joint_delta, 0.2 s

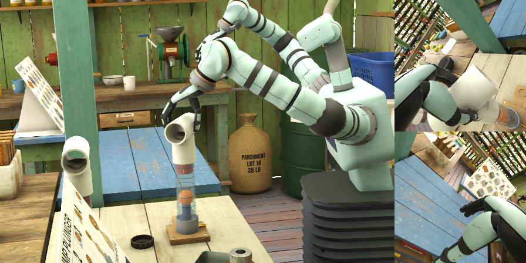R joints 145 88 -89 99 -113 108 -172, 492 -279 361, 0 0 -100, 100 0 0, 81, tips 13 -10 103, 18 89 104, 3 90 105. L joints 92 91 -44 74 130 -101 27, 562 455 283, 1 0 -100, -97 24 -1, 48, tips 12 -12 104, 17 -72 105, 3 -73 105. Torso joints 165. Base. Camera 481 1836 601, 3 -97 -23, -100 -3 -4

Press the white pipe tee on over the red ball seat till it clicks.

R502499500498499502498500 L499499498500503496501501t500501500i500499500m500499500 B500500500
